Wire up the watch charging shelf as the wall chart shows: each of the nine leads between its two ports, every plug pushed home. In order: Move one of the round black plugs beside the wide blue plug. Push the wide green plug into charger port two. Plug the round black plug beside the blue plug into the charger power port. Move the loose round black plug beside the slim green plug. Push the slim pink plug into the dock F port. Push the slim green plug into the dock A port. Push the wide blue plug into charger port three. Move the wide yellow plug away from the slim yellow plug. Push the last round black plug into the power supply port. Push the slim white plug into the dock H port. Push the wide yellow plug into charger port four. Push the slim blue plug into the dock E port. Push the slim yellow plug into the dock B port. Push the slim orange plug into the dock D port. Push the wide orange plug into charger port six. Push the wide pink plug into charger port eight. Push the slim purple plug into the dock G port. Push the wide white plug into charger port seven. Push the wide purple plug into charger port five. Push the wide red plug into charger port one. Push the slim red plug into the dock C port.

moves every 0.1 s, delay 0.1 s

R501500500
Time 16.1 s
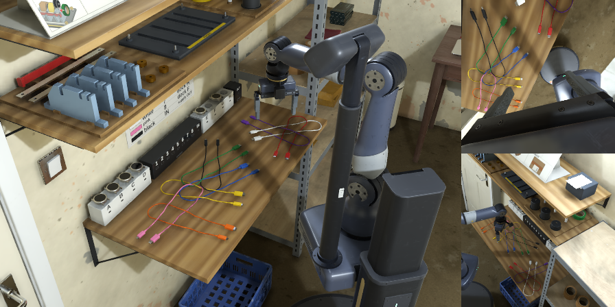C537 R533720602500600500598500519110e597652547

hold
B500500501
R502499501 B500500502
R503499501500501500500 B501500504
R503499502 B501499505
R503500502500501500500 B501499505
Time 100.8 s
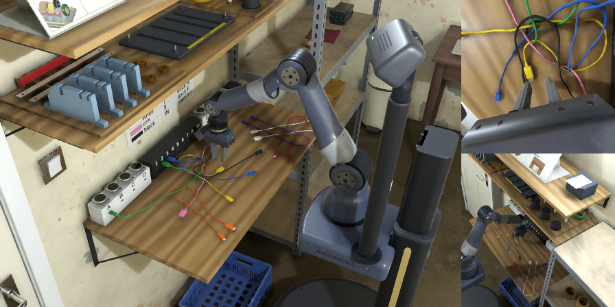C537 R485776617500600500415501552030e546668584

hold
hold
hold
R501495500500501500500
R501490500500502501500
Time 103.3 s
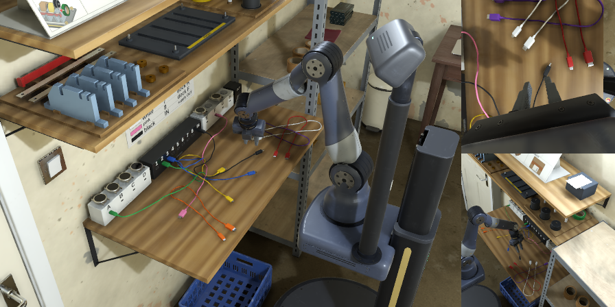C537 R516770634514592537594500465030e561659578

R512507506504533497500
R508514503502521498500
R505515502501511499500
R502512501
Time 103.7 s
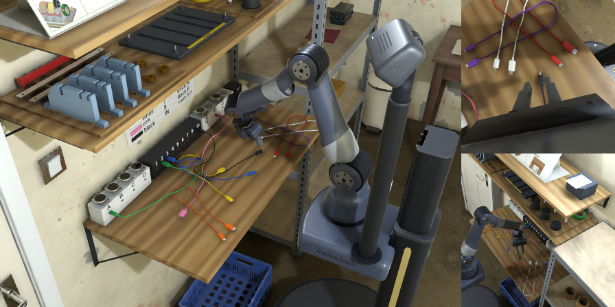C537 R522773637535589530565500424030e553664584

R501508500
hold
hold
R501500500500500500497
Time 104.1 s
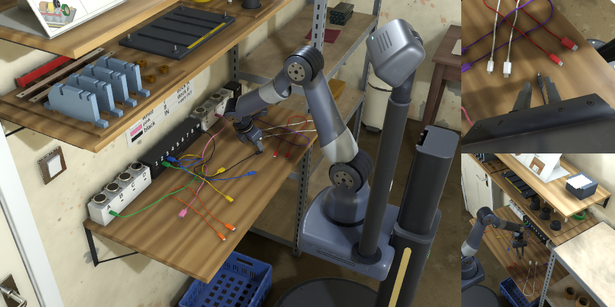C537 R522777637537588529563500422030e551666586

R501502500500501500500
R502506500501503500500
R503512499501504500500
R503516499500504500500
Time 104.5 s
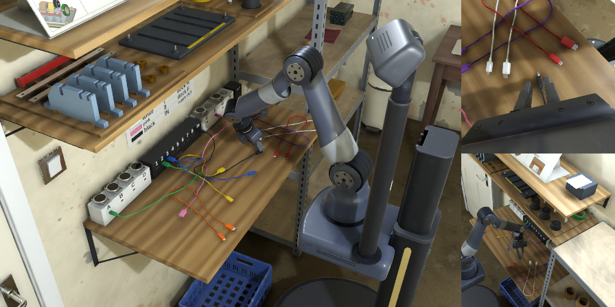C537 R522778637537588529561500421027e550666586

R502514500
R501509500
R501505500
hold
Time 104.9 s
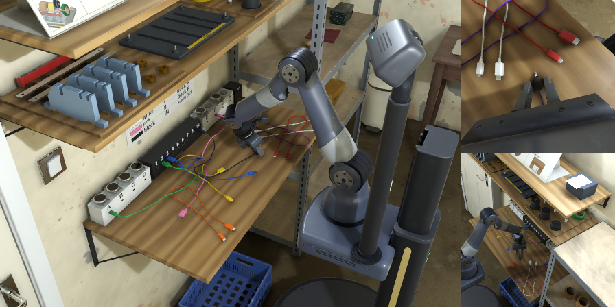C537 R523784637539588527558500419027e547669589

R501502500500500500473
hold
hold
hold
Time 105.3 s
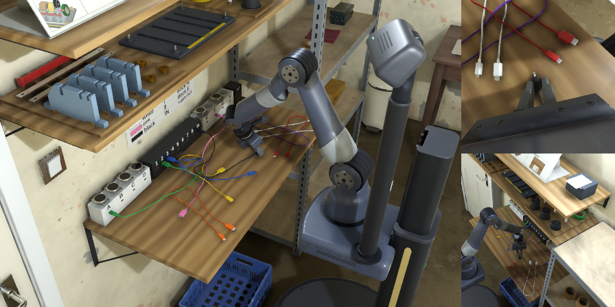C537 R523784636539588527558499418015e547669589

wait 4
R500502502
hold
hold
R498496501
R494488501
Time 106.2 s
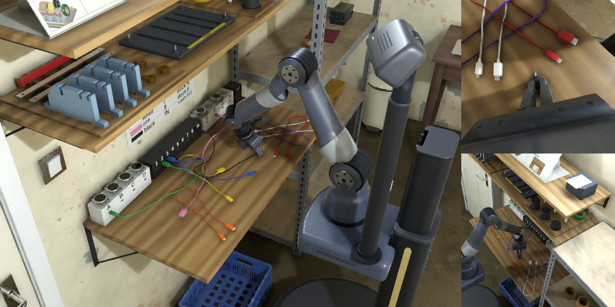C537 R523784636539588527558499418011e547669589

R489473502500498501500
R485462505500495500500
R478460514500488500500
R472464525500481500500
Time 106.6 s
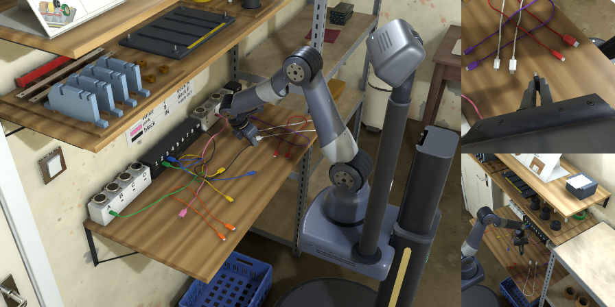C537 R517772638537588530563500422011e550666586

R470475537500473500500
R469486546500467500500
R473494550501465500500
R479498552501465500500
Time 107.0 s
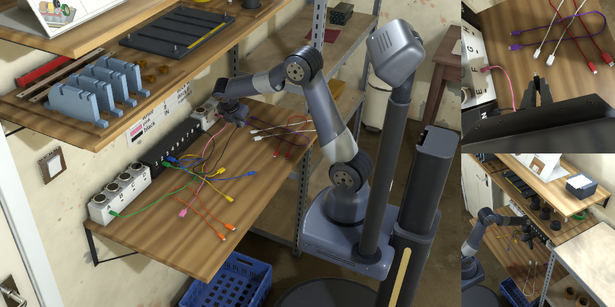C537 R504762655521588541589500455011e550666587

R486500554501465500500
R492500555500464500500
R500500555500465500500
R506500555500466501500
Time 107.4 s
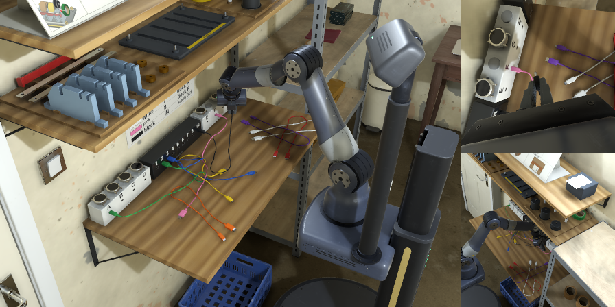C537 R498762678498588547600499506011e551670596

R512499556500466501500
R517499556501467501500
R522500556501467501500
R525500557500466500500
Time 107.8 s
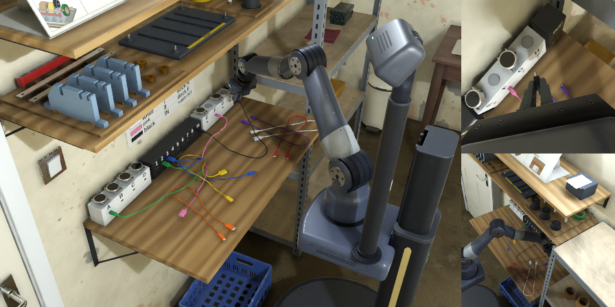C537 R504762702476588540585500552011e557675610

R525504554500469500500
R521511546501474501500
R514519533501481501500
R508526522501489500500
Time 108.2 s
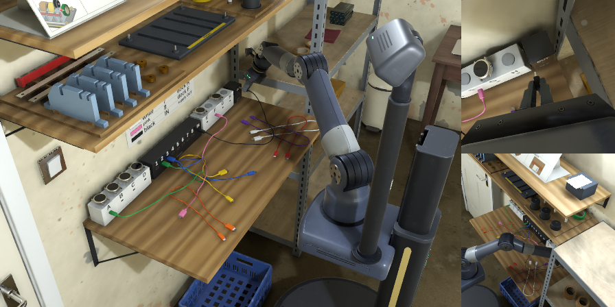C537 R513766724461588526556501583011e563691629

R503525512501495500500
R499518506
R496508503
R495503502
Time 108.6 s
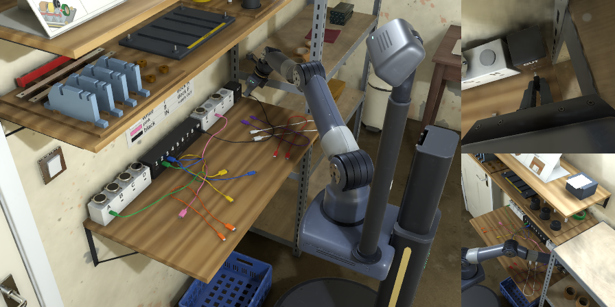C537 R514775730459588524550500587011e564703637

R496499501
R498499500
hold
hold
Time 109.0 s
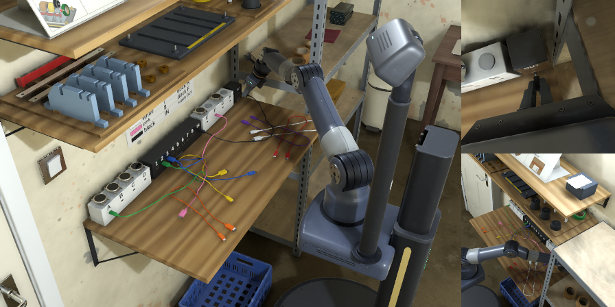C537 R512776730459588524550500587011e563705638

hold
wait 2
R500498498
hold
hold
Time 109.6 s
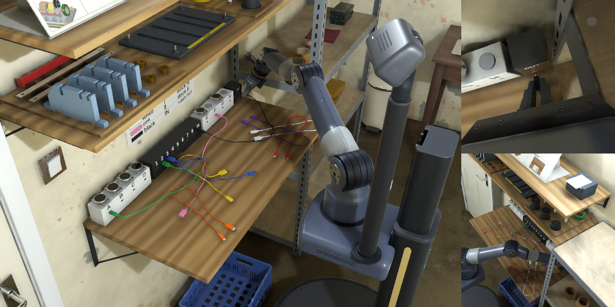C537 R512776730459588524550500587011e563705638

hold
R500499500
R499500500500499499500
R499500500
R498499500
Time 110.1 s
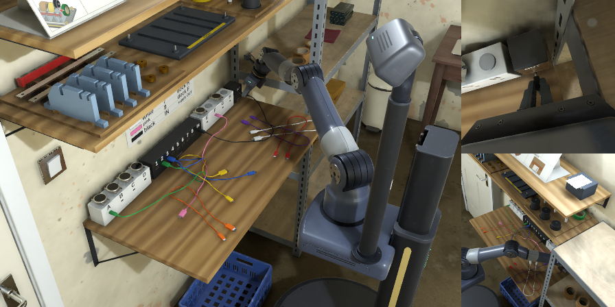C537 R512776730459588523550500587011e562705638

R496498501
R494499502
R493499503
R492499503
